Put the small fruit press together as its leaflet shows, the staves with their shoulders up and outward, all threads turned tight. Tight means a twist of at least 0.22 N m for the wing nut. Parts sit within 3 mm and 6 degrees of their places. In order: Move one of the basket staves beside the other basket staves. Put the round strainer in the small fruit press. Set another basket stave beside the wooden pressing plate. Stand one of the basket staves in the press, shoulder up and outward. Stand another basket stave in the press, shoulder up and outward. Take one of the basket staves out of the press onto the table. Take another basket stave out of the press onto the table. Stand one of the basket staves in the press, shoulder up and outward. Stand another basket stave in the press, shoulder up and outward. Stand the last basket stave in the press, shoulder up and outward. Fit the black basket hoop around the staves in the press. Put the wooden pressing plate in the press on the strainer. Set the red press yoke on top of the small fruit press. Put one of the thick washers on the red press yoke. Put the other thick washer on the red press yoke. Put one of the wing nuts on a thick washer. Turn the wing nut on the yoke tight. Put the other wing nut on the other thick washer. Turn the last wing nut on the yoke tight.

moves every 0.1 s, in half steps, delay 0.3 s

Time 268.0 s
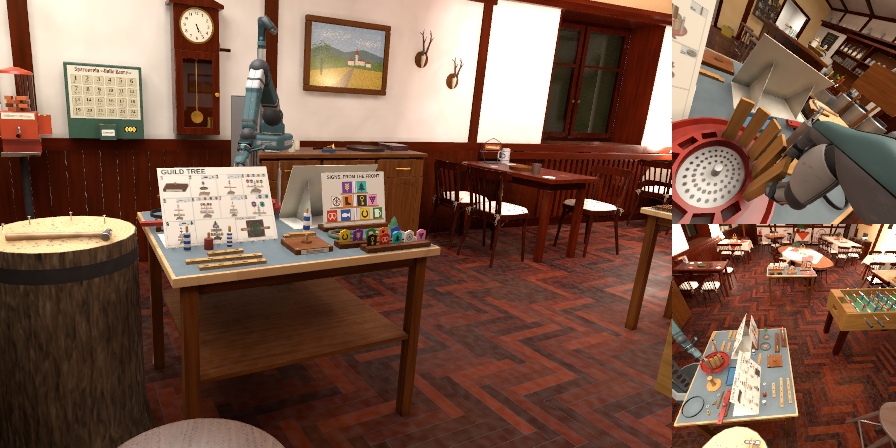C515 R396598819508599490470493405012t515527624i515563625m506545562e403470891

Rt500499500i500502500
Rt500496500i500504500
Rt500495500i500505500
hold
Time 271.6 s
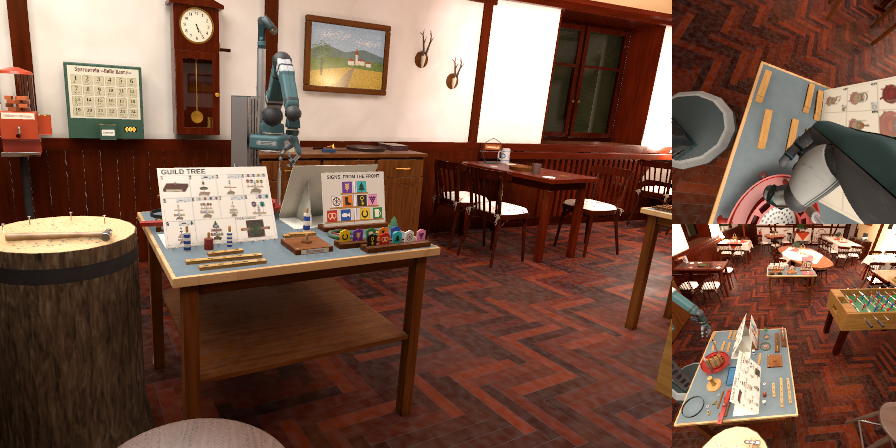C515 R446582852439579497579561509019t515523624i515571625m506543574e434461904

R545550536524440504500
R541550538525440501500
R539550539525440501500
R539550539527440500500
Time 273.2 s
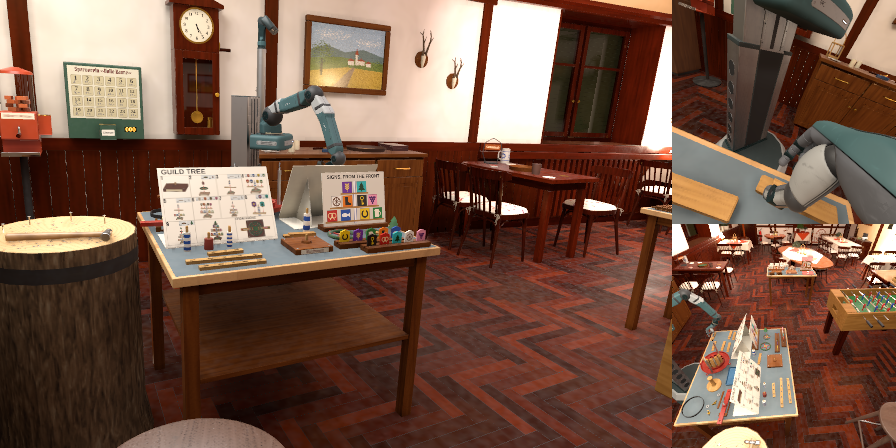C515 R479623885470594484461503592019t515523624i515571625m506543574e475500900

hold
hold
hold
R501518497
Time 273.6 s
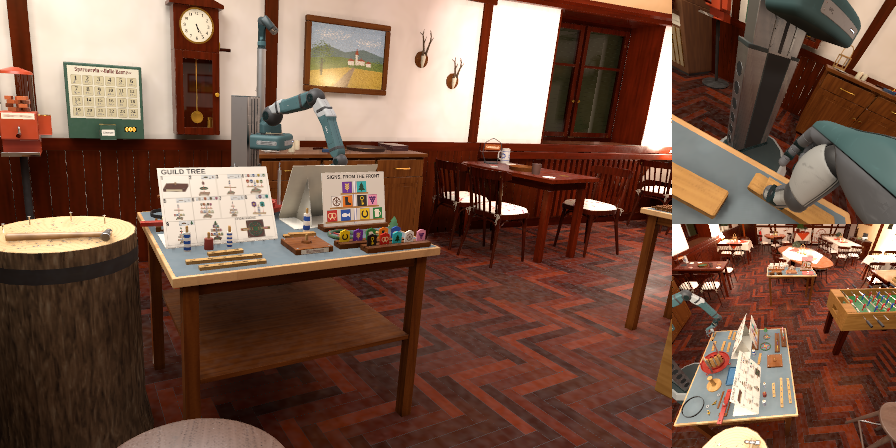C515 R480625886471595486456500590019t515523624i515571625m506543574e475501900

R500536496
R500542496501500497500
R501536497501498497500
R500520500
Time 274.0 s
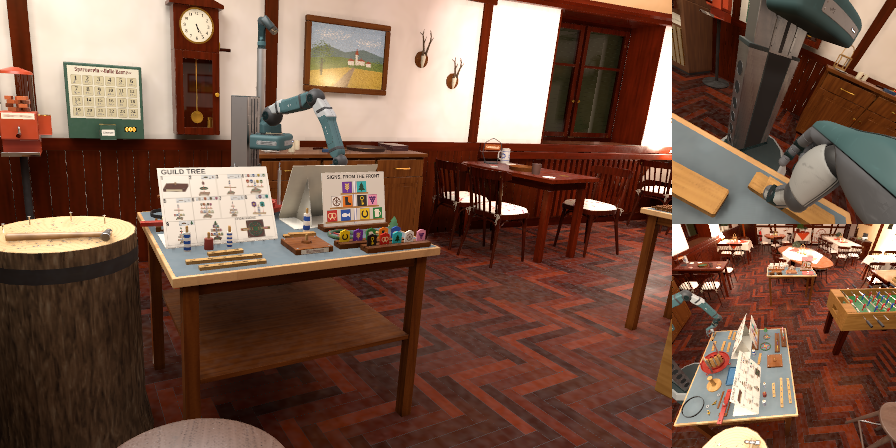C515 R480628886471595486457500590019t515523624i515571625m506543574e476505899

R500506500
hold
Rt499505500i500496500
hold
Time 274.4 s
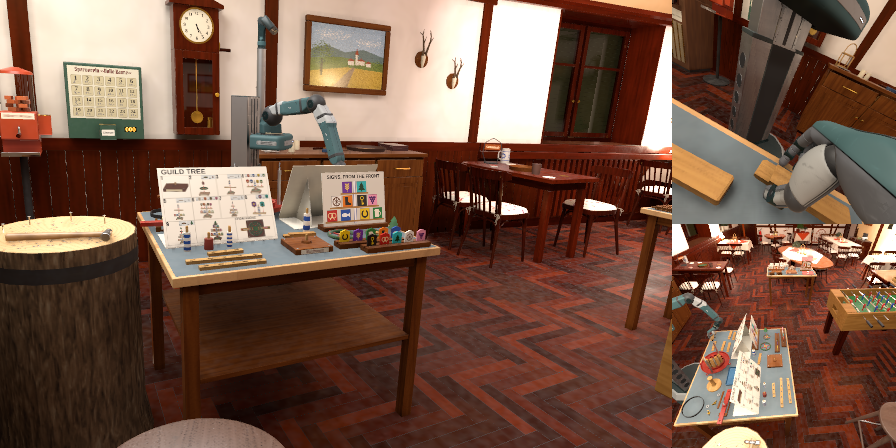C515 R480633885472595486456500590019t516523624i515571625m506543574e477509898

Ri500496500
Rt500505500i500495500
Rt500505500
Rt500506500i500498500
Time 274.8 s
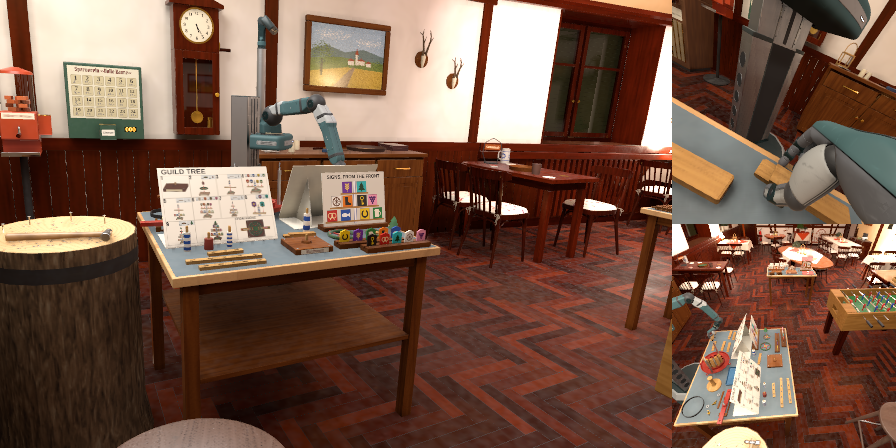C515 R480633885472595486456500590014t516526625i515568625m506543574e477508898

Rt499503499m500500499
Rm500500498
Rt499502499i500498499
R500494500m500500498
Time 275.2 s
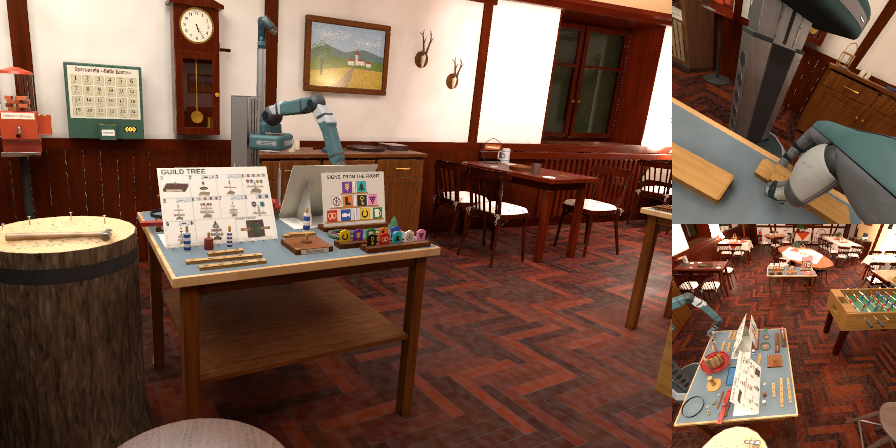C515 R480633885472595486456500590012t516528625i515566626m507543574e477508898

R503484501
R506468504499500503500
R510456506
R517450507498500505500
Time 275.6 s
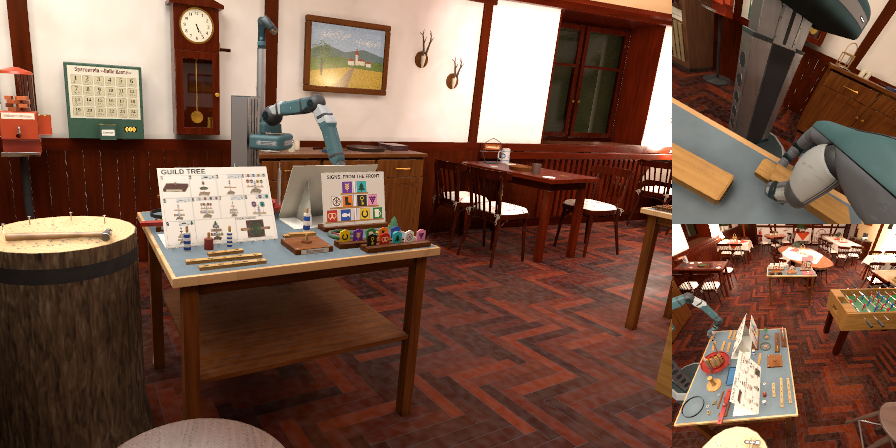C515 R480632885472595486456500590012t515528625i515566625m507544572e476507898

R523450511496500506500
R530454512495500509500
R535458516496500511500
R540462518495500512500
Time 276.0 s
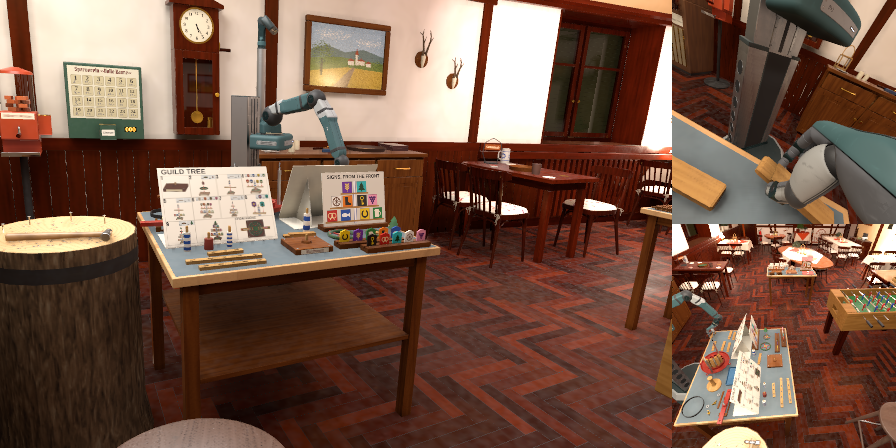C515 R483623887469594485456500590012t515528625i515566625m507544572e477500902

R543468519495500513500
R548476521494500514500
R549482523494500514500
R541490520495500513500t501502500
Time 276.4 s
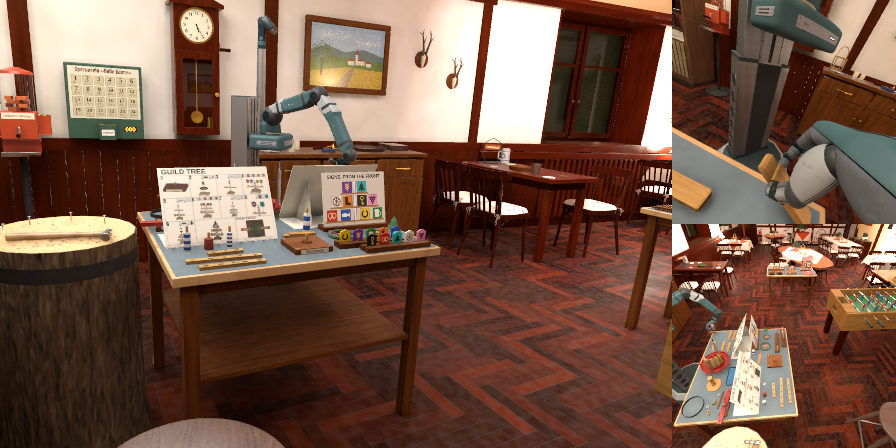C515 R491614890462591481456501590012t515528625i515566625m507544572e481499908

R529496514495500509500
R514500506
R504500500498500501500
hold
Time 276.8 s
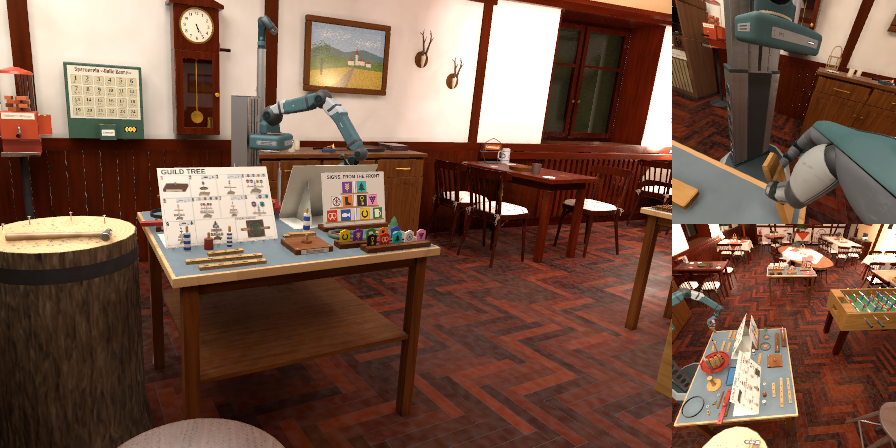C515 R500610895453585477456500590012t515527625i515566625m507544572e486504913

hold
hold
R500500500
R496490496496504500500t501506498i501495499m500500499
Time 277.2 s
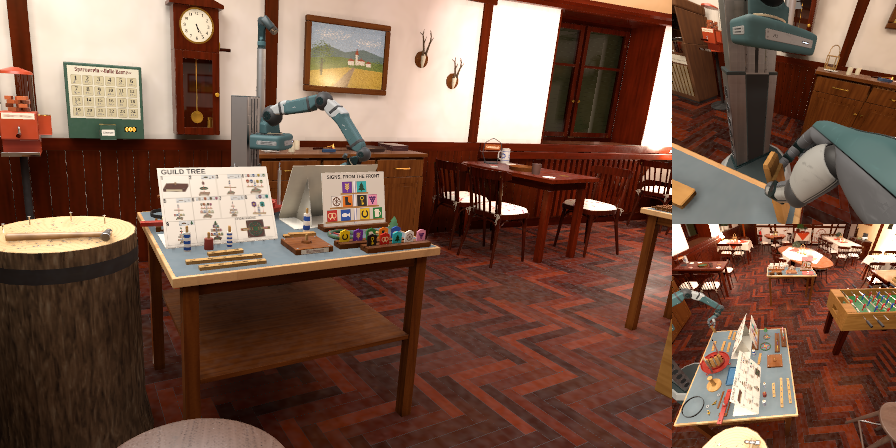C515 R501610895453585476456500590012t515528625i515566625m507544572e486504913

R490470489491512500500t501509497i501492498m500500497
R479462479480522496500
R465474470468538494500i501491498m500500497
R458486465462548494500t500509498i501490498m500500497
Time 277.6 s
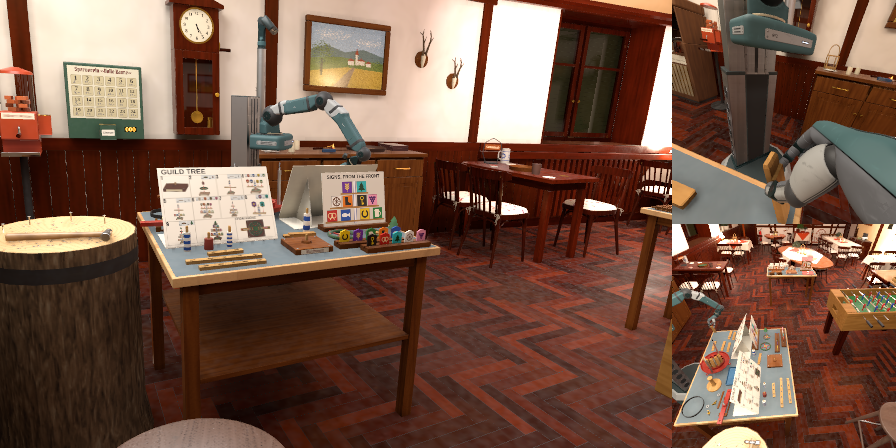C515 R500609895452584476458502591011t516528625i515566625m507544571e485501913

R457490463462552494500t501511497i502488497m500500497
R457490463462554494500t501513497i502486496m500500497
R456488466463554494500t501516496i502485495m500500497
R455488468465554493500t501517495i502483495
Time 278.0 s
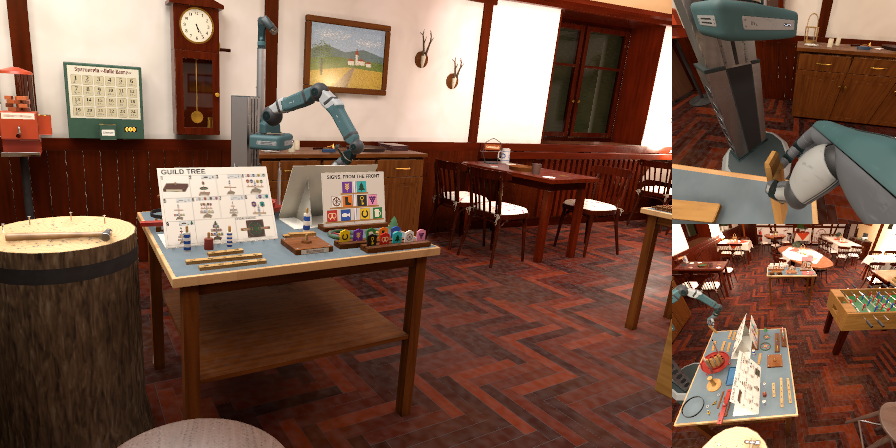C515 R493603888448580471486526596010t516529624i515565625m507544567e476489909

R455490468467556492500t502519494i503481494m500501498
R456490470470558493500
R455488471470558493500
R455488473471558492500
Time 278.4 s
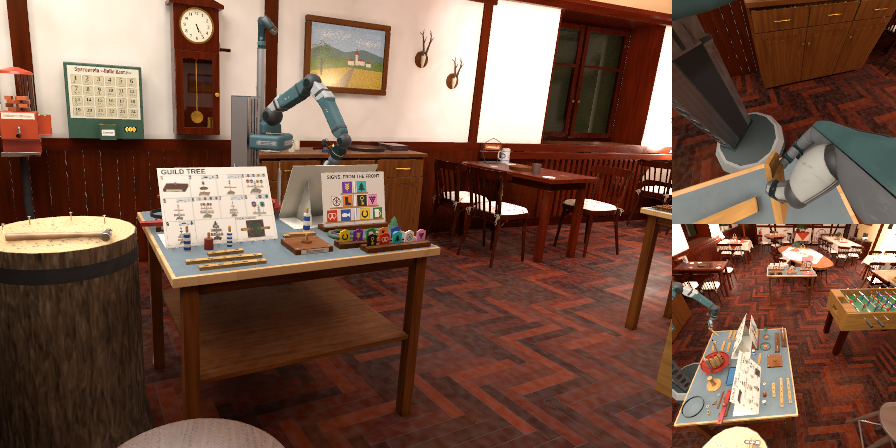C515 R483601881440575473526550582010t515529624i515565625m507544564e466479906

R457490472473558491500
R461490470475558490500
R462490468475560490500
R463490465477560489500
